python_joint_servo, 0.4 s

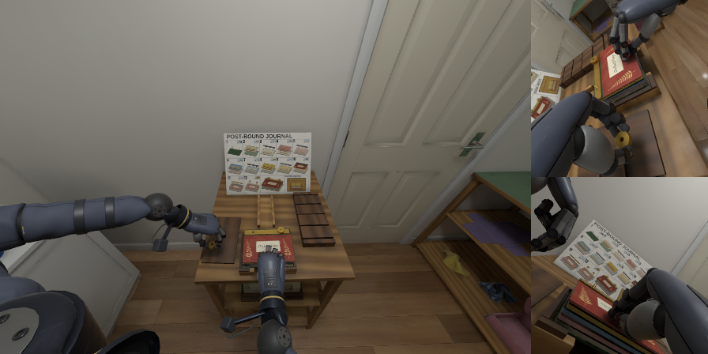R joints -12 0 -54 110 -69 -36 57, 398 121 77, 68 25 -69, 65 24 72, 0, tips 12 49 121, 21 50 125, 3 53 127, -13 46 121, -28 49 109. L joints 76 88 -102 123 96 -36 -35, 376 300 85, 0 1 -100, -52 85 1, 17, tips 15 -30 124, 24 -61 125, 6 -63 125, -10 -41 58, -21 -40 52. Torso joints 760. Base. Camera 130 28 632, 74 25 -63, 32 -95 0
right.servo_j([-0.209, -0.006, -0.937, 1.923, -1.198, -0.629, 0.996])
right.gripper.move(0.000)
right.move_thumb(0.012, 0.049, 0.121)
right.move_index(0.021, 0.050, 0.125)
right.move_middle(0.003, 0.053, 0.127)
right.move_ring(-0.013, 0.046, 0.121)
right.move_little(-0.028, 0.049, 0.109)
left.servo_j([1.323, 1.543, -1.778, 2.147, 1.674, -0.627, -0.603])
left.gripper.move(0.017)
left.move_thumb(0.015, -0.030, 0.124)
left.move_index(0.024, -0.061, 0.125)
left.move_middle(0.006, -0.063, 0.125)
left.move_ring(-0.010, -0.041, 0.058)
left.move_little(-0.021, -0.040, 0.052)
torso.move(0.760)
base.move(0.000, 0.000, 0.000)

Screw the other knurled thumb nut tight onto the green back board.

right.servo_j([-0.209, -0.005, -0.935, 1.919, -1.193, -0.630, 0.995])
right.move_thumb(0.015, 0.048, 0.121)
right.move_index(0.021, 0.044, 0.124)
right.move_middle(0.004, 0.047, 0.124)
left.servo_j([1.320, 1.528, -1.728, 2.322, 1.008, -0.679, 0.437])
left.gripper.move(0.003)
left.move_thumb(0.017, -0.049, 0.118)
left.move_index(0.022, -0.052, 0.123)
left.move_middle(0.006, -0.053, 0.121)
left.move_ring(-0.011, -0.042, 0.057)
left.move_little(-0.022, -0.042, 0.051)
